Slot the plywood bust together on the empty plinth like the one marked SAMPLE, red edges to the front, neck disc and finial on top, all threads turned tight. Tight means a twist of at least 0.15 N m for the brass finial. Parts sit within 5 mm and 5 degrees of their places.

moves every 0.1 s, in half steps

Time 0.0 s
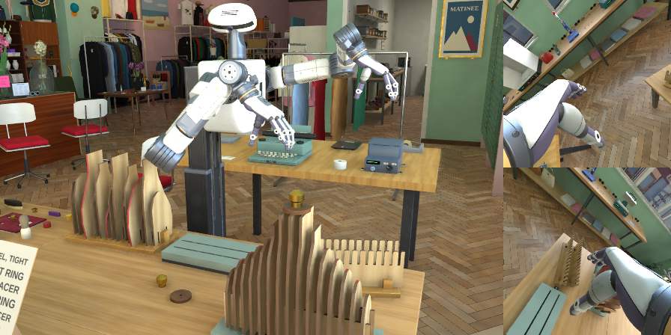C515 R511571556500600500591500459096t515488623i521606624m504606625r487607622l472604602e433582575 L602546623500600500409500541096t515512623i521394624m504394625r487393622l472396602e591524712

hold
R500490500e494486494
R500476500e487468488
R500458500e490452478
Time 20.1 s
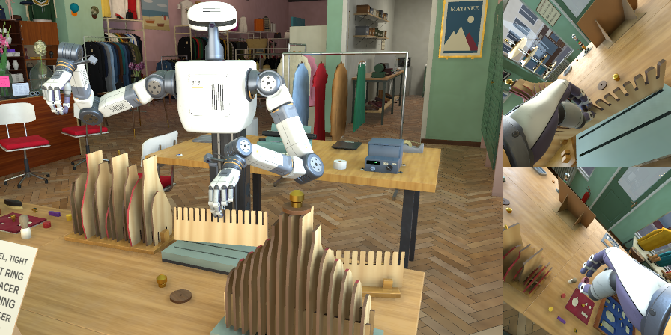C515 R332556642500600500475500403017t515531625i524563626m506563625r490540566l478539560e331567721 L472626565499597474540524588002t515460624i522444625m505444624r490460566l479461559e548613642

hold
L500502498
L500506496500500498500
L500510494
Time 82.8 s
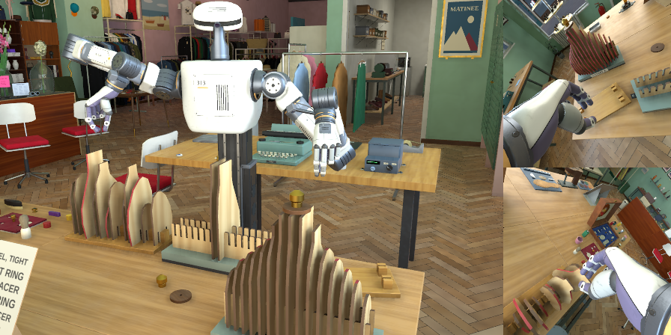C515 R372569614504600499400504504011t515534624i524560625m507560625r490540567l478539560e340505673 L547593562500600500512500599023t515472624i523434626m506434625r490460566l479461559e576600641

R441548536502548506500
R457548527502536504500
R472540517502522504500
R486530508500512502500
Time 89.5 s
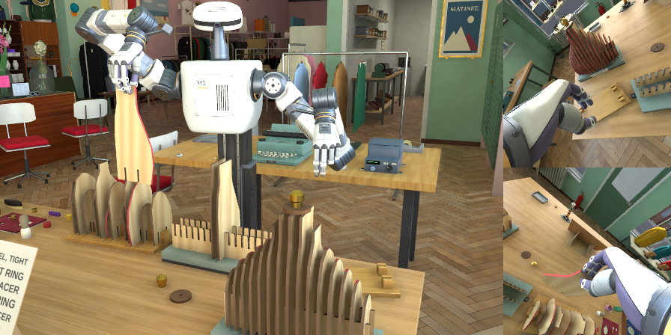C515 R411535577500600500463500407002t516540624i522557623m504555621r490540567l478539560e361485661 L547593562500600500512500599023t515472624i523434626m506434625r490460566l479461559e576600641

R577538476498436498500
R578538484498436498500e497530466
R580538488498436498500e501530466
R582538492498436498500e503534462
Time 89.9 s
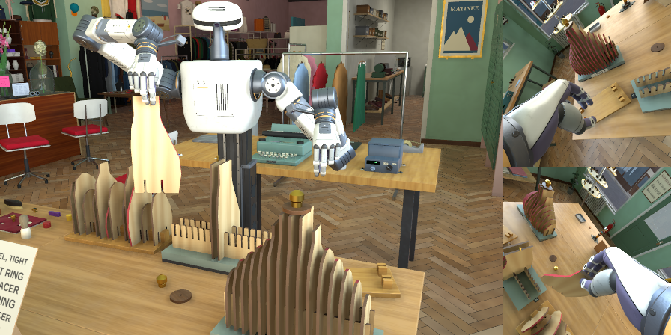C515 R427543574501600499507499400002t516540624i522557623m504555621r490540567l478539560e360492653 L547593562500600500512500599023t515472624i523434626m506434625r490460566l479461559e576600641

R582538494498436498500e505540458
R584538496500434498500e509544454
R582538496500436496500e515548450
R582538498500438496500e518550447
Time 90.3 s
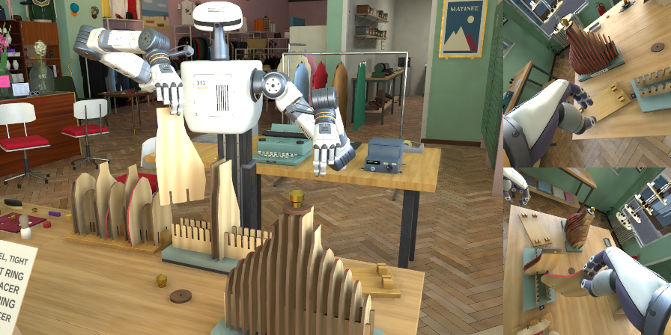C515 R444551573502600500550499413002t516540624i522557623m504555621r490540567l478539560e363500644 L547593562500600500512500599023t515472624i523434626m506434625r490460566l479461559e576600641

R580538498500438498500e524554445
R576538496500440498500e530558445
R570538494498444496500e532562447
R562534492498450496500e535556453
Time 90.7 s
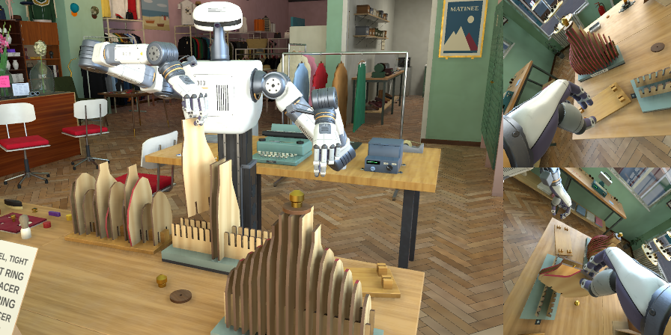C515 R459558572504600501580498440002t516540624i522557623m504555621r490540567l478539560e369511633 L547593562500600500512500599023t515472624i523434626m506434625r490460566l479461559e576600641

R552532490498456496500
R538526489500466498500
R528522489500474498500
R518516489498484498500
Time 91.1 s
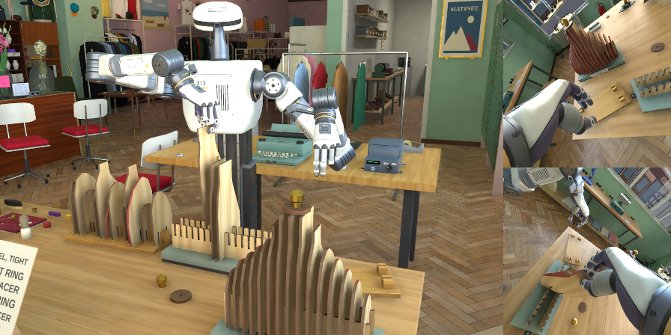C515 R467563569505600501592496460002t516540624i522557623m504555621r490540567l478539560e375520625 L547593562500600500512500599023t515472624i523434626m506434625r490460566l479461559e576600641

R512512492498490496500
R504506496498494498500
R500502498
hold
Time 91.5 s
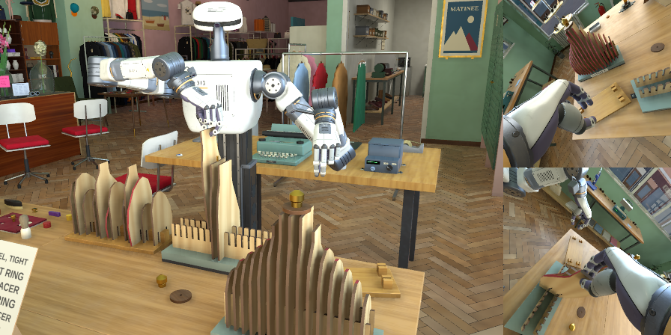C515 R468565568506600501593495464002t516540624i522557623m504555621r490540567l478539560e377523624 L547593562500600500512500599023t515472624i523434626m506434625r490460566l479461559e576600641

hold
R500500500
hold
R500500500
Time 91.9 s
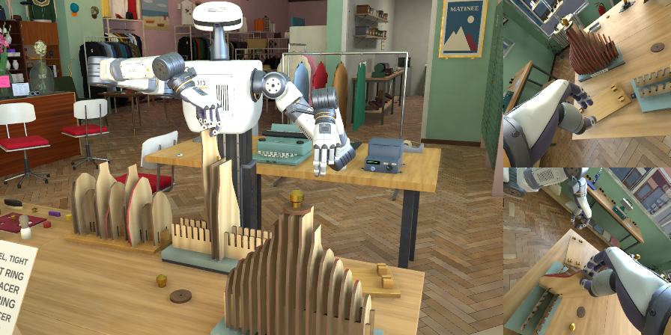C515 R468565568506600501593495463002t516540624i522557623m504555621r490540567l478539560e377523624 L547593562500600500512500599023t515472624i523434626m506434625r490460566l479461559e576600641

hold
hold
hold
hold
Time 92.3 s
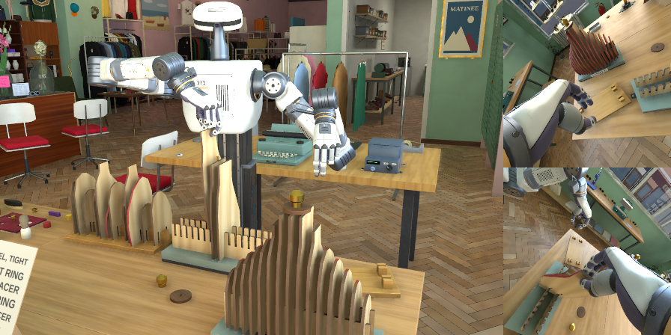C515 R468565568506600501593495463002t516540624i522557623m504555621r490540567l478539560e377523624 L547593562500600500512500599023t515472624i523434626m506434625r490460566l479461559e576600641

hold
hold
R500500500502498502500
R500502500502498504500
R502502500502498506500
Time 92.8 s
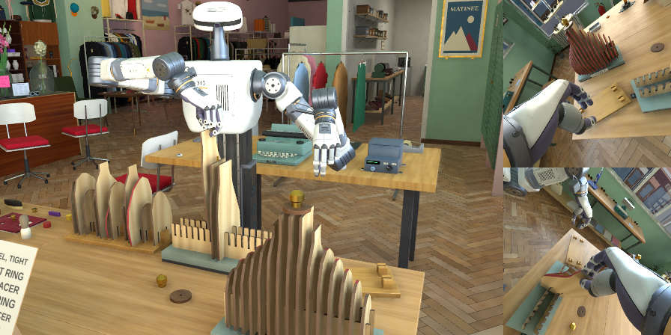C515 R468565568504600502593496464002t516540624i522557623m504555621r490540567l478539560e377523624 L547593562500600500512500599023t515472624i523434626m506434625r490460566l479461559e576600641

R502502502500498506500
R500502502502496508500
R500504502502496510500
R500504500502496510500
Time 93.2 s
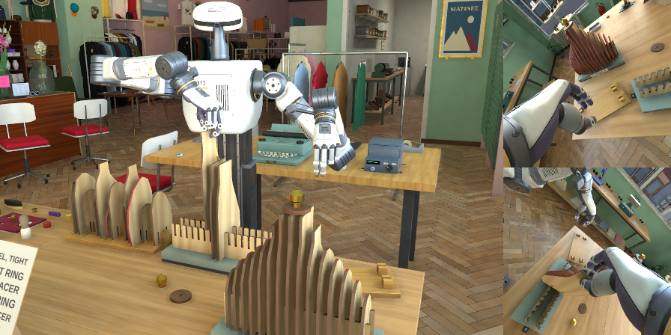C515 R468566569499600503594502466001t516540624i522557623m504555621r490540567l478539560e380522623 L547593562500600500512500599023t515472624i523434626m506434625r490460566l479461559e576600641

R502504500500496508500
R502502500500496506500
R500500502
R500500502502500502500
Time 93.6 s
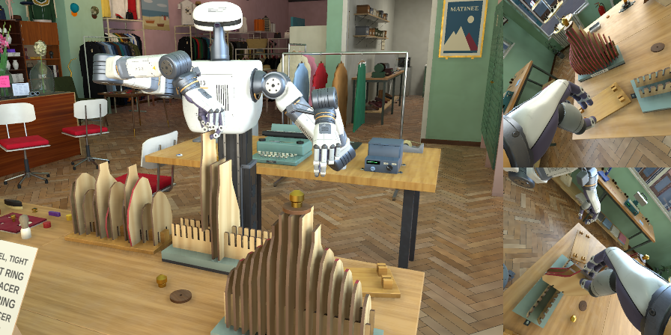C515 R468567569494600503595506468001t516540624i522557623m504555621r490540567l478539560e382522622 L547593562500600500512500599023t515472624i523434626m506434625r490460566l479461559e576600641

hold
R500500500
hold
hold
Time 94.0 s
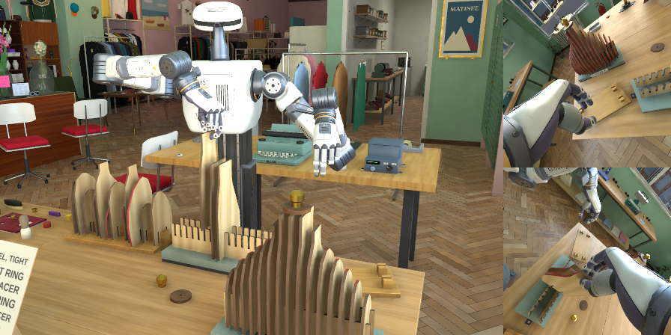C515 R468567569494600504595507468001t516540624i522557623m504555621r490540567l478539560e382522622 L547593562500600500512500599023t515472624i523434626m506434625r490460566l479461559e576600641

hold
hold
hold
hold
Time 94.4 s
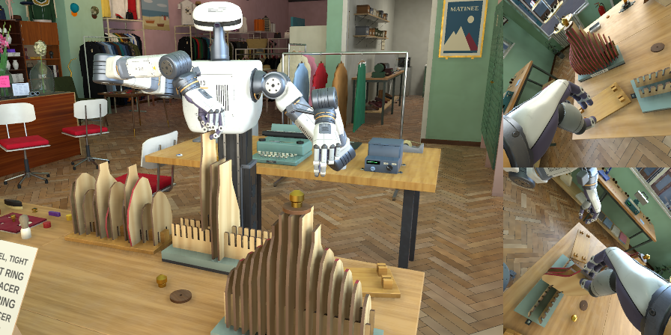C515 R468567569494600504595507468001t516540624i522557623m504555621r490540567l478539560e382522622 L547593562500600500512500599023t515472624i523434626m506434625r490460566l479461559e576600641

R502500500
R506500498
R510502496
R510504496
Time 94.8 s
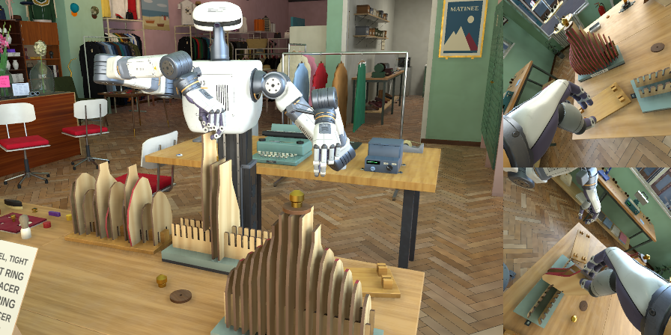C515 R469567568494600504595507468001t516540624i522557623m504555621r490540567l478539560e383522621 L547593562500600500512500599023t515472624i523434626m506434625r490460566l479461559e576600641

R506508498
R502510498e502496500
R500512500
R500510500
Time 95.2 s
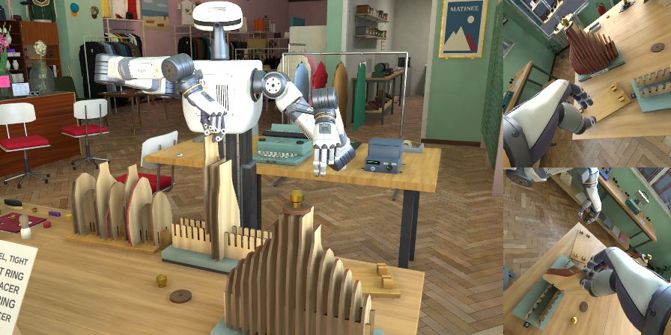C515 R469569568494600504595507468001t516540624i522557623m504555621r490540567l478539560e384522621 L547593562500600500512500599023t515472624i523434626m506434625r490460566l479461559e576600641

R500512502
R500512500
R500512500
R500510500
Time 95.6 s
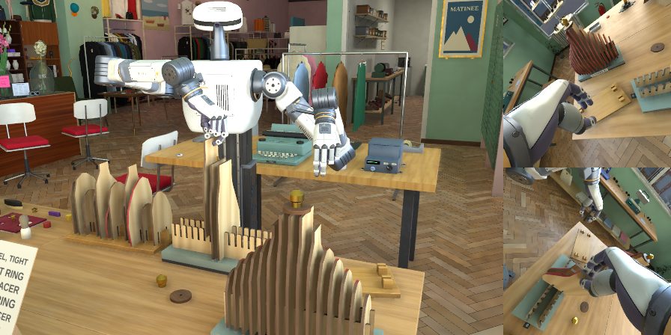C515 R469572568494600504595507468001t516540624i522557623m504555621r490540567l478539560e384523621 L547593562500600500512500599023t515472624i523434626m506434625r490460566l479461559e576600641

R500512500
R500512500
R500512500
R500512500
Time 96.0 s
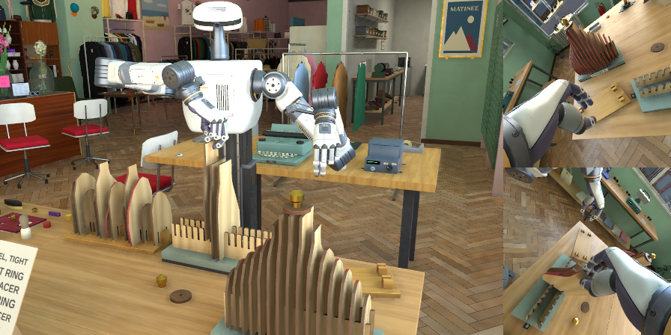C515 R470574568494600504595507468001t516540624i522557623m504555621r490540567l478539560e384524621 L547593562500600500512500599023t515472624i523434626m506434625r490460566l479461559e576600641

R498512500
R498512500
R500510500
R500512502
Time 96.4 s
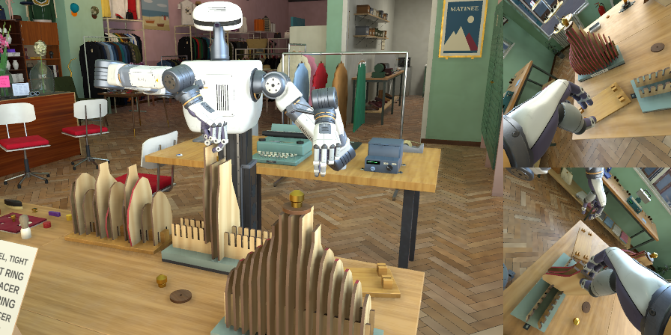C515 R469577568494600504595507468001t516540624i522557623m504555621r490540567l478539560e383526620 L547593562500600500512500599023t515472624i523434626m506434625r490460566l479461559e576600641

R500512502
R500512500
R500510500
R500508500
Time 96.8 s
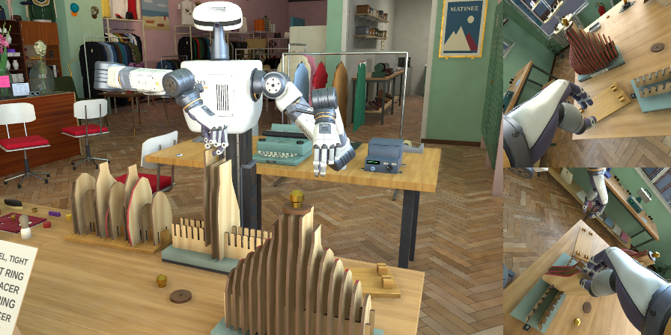C515 R469579568494600504595507468001t516540624i522557623m504555621r490540567l478539560e383527620 L547593562500600500512500599023t515472624i523434626m506434625r490460566l479461559e576600641

R500504500
hold
hold
R500500500498500496500
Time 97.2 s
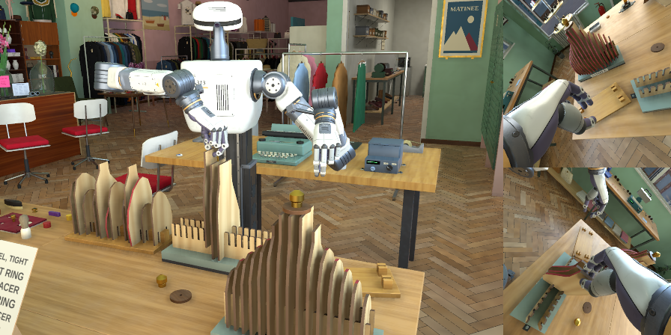C515 R469580568494600504595507468001t516540624i522557623m504555621r490540567l478539560e383528620 L547593562500600500512500599023t515472624i523434626m506434625r490460566l479461559e576600641

R498502500496500490500
R494504502493500480500
R492506504491500472500e451536519
R490508504489500464500e445548524
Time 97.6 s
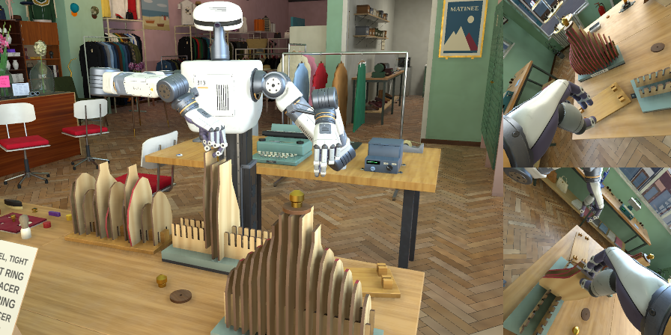C515 R469581568506600500595494468002t516540624i522557623m504555621r490540567l478539560e377532623 L547593562500600500512500599023t515472624i523434626m506434625r490460566l479461559e576600641

R490506504487500462500
R492508504487500462500
R492508504487500464500
R494510502489500468500
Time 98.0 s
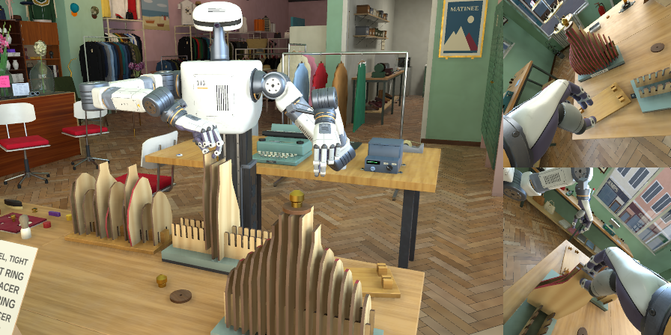C515 R468582569531595491590468470002t516540624i522558624m504556622r490540567l478539560e367545628 L547593562500600500512500599023t515472624i523434626m506434625r490460566l479461559e576600641

R494508502491500474500
R496510502495500482500
R498510500
R502512500
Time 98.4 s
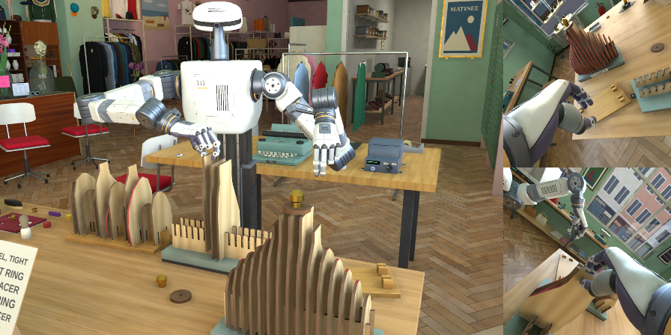C515 R468584569543589487585455471003t516540623i522558624m504557622r490540567l478539560e363554632 L547593562500600500512500599023t515472624i523434626m506434625r490460566l479461559e576600641

R502512500
R500512500i500495498
R500510500500500498500t500507498
R500510500m500495497
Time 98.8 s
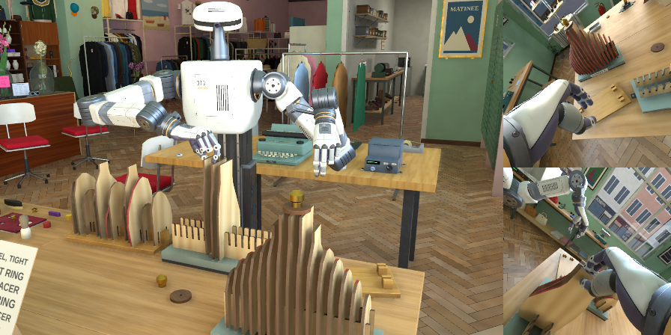C515 R468586569543589487585455472003t516540623i522559624m504557622r490540567l478539560e364556632 L547593562500600500512500599023t515472624i523434626m506434625r490460566l479461559e576600641

R500512500
R500512500
R500512500
hold
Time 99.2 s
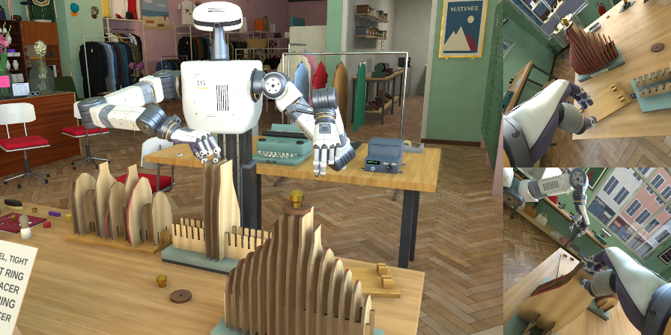C515 R468589569543589487584455472003t516540624i523559624m504557622r490540567l478539560e364558633 L547593562500600500512500599023t515472624i523434626m506434625r490460566l479461559e576600641

hold
Rt500507498
R498500500t500503499i500498499m500498499
R498492500t500499500i500501500m500501500e496486500
R498480500i500499500m500499500e496480498
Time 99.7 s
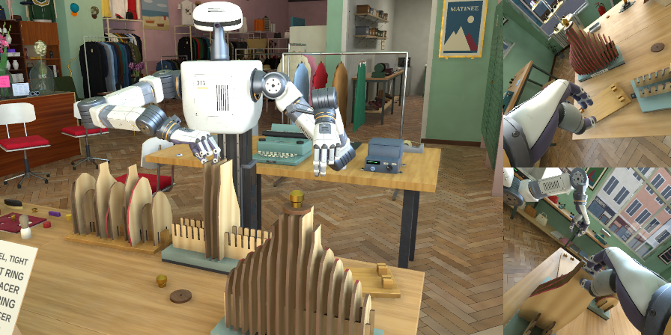C515 R468588569543589487585455471005t516539624i523560624m504558623r490540567l478539560e363557633 L547593562500600500512500599023t515472624i523434626m506434625r490460566l479461559e576600641

R498464500t500501500i500499500m500499500
R498454502
R496444502
R494442504500500502500t500497500m501500500
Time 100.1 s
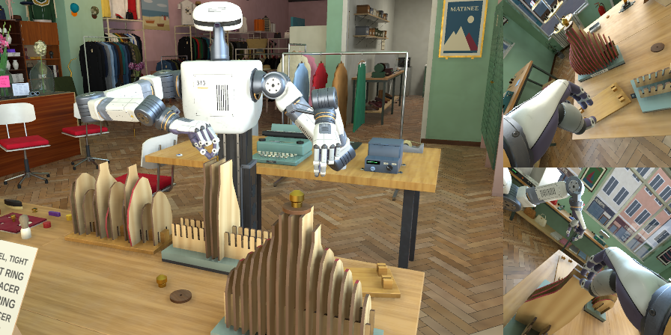C515 R467580569544589487584455471004t516540624i523559624m504557623r490540567l478539560e362552632 L547593562500600500512500599023t515472624i523434626m506434625r490460566l479461559e576600641

R484448510t499495500m502500501
R471462519500500504500t499495500i501500501m502501502
R453484529502500506500m501502502e461478531
R437502540502500508500t500498500m501502501e453484541
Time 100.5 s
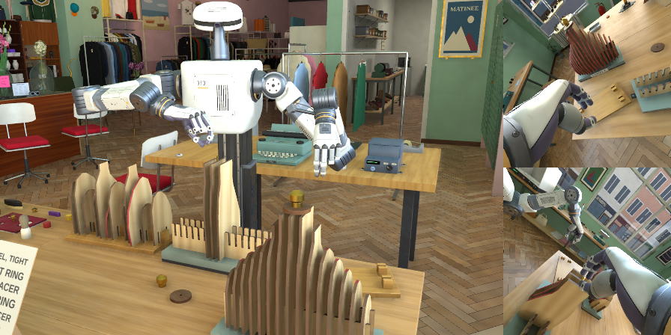C515 R462572573541590487586457471009t515535624i524559625m506559625r490540567l478539560e358547635 L547593562500600500512500599023t515472624i523434626m506434625r490460566l479461559e576600641

R425518546504500510500i500501500e446494554
R419528550504500512500e446500560
R415532550504500514500e448498564
R413530549506500516500e452494563
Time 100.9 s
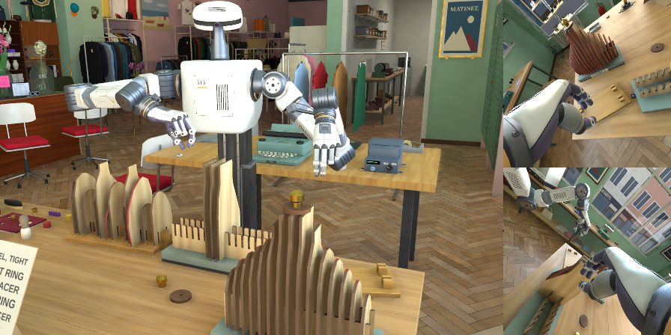C515 R445577582534593489589464470011t515534624i524560625m506560625r490540567l478539560e347546647 L547593562500600500512500599023t515472624i523434626m506434625r490460566l479461559e576600641

R411528547507500520500e458488561
R411524547507500524500e466482555
R411520547509500526500e468478555
R411516547509500526500e470480559 Le502502498
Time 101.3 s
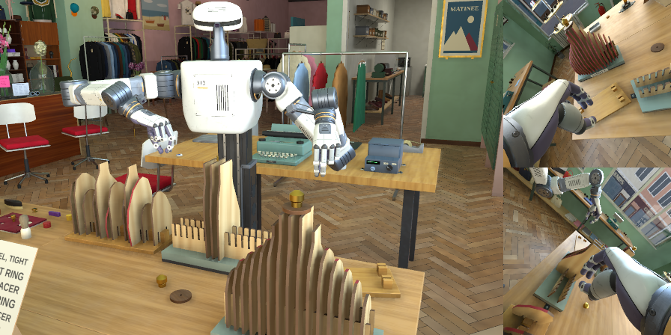C515 R427582592519598493593480468011t515534624i524560625m506560625r490540567l478539560e338543660 L547593562500600500512500599023t515472624i523434626m506434625r490460566l479461559e576600641

R411506547509500522500e472480561
R411502551507500520500
R417504552507500518500
R425504546504500514500
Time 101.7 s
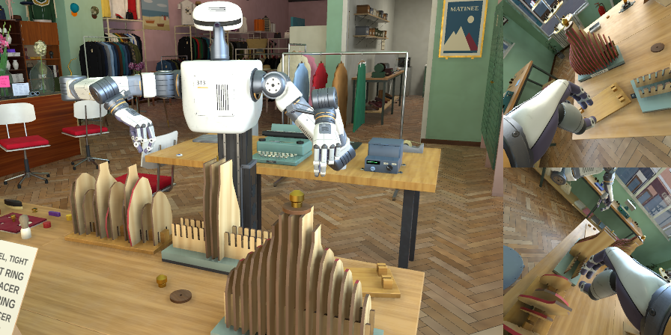C515 R409583602505600498594494467011t515534624i524560625m506560625r490540567l478539560e333540673 L547593562500600500512500599023t515472624i523434626m506434625r490460566l479461559e576600641

R443512536504500510500
R459520525502500508500
R476524515
R488520506502500502500
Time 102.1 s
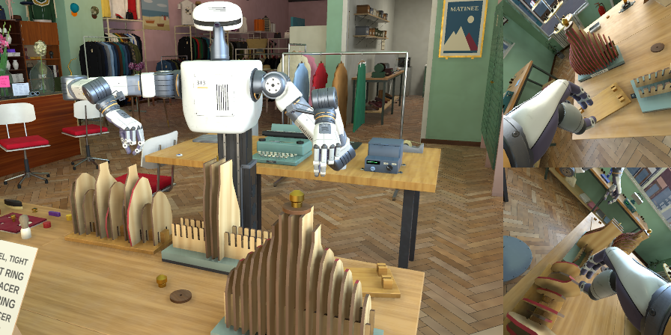C515 R399586608500600499595500467011t515534624i524560625m506560625r490540567l478539560e331540682 L547593562500600500512500599023t515472624i523434626m506434625r490460566l479461559e576600641

R496514502
hold
hold
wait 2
R502518500t500497500i500503500m500503500
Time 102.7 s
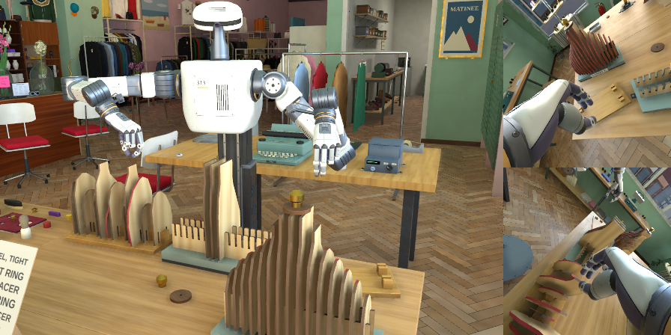C515 R399588609500600500595500467011t515534624i524560625m506560625r490540567l478539560e331541682 L547593562500600500512500599023t515472624i523434626m506434625r490460566l479461559e577600641

R504536500
R504548500
R502544500e502508496
R500540500e500508500
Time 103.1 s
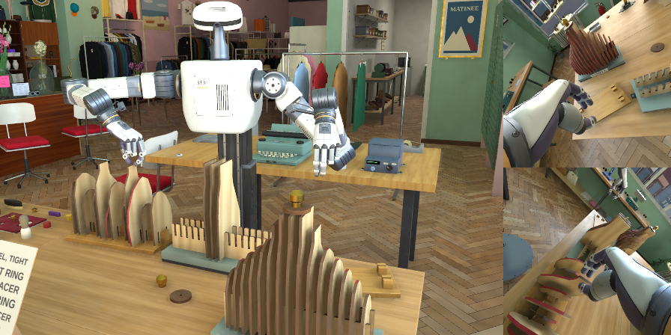C515 R399596609500600500595500467017t515531624i524563625m506563625r490540567l478539560e331543681 L547593562500600500512500599023t515472624i523434626m506434625r490460566l479461559e577600641

R500534500e500508500
R500522500e500508500
R500508500
hold
